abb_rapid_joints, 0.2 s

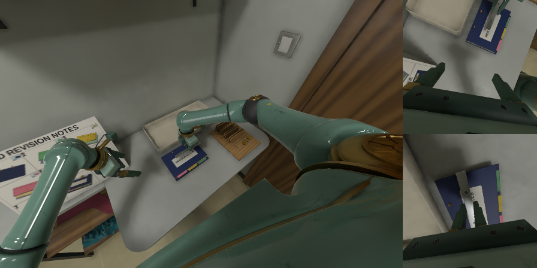R joints 68 29 -95 71 96 -79 152, 501 -194 69, 0 0 -100, -99 -12 0, 17. L joints 37 21 -38 98 83 -107 5, 478 81 186, 15 -41 -90, -95 -30 -2, 110. Torso joints 408. Base. Head -31 50. Camera 110 -39 681, 55 -33 -77, -51 -86 0
T_ROB_R: MoveAbsJ [68.2,28.5,-95.4,70.8,95.5,-78.7,152.3], vmax, fine, tool0;
T_ROB_R: g_MoveTo 17.0;
T_ROB_L: MoveAbsJ [37.0,20.8,-37.7,98.5,83.3,-106.7,4.9], vmax, fine, tool0;
T_ROB_L: g_MoveTo 110.0;
Set_torso [408.4];
Set_base [0.0,0.0,0.0];
Set_head [-30.8,50.0];

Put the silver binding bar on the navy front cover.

T_ROB_R: MoveAbsJ [67.8,23.2,-94.9,64.8,95.7,-78.7,151.2], vmax, fine, tool0;
T_ROB_R: g_MoveTo 0.0;
Set_base [0.1,0.0,0.0];
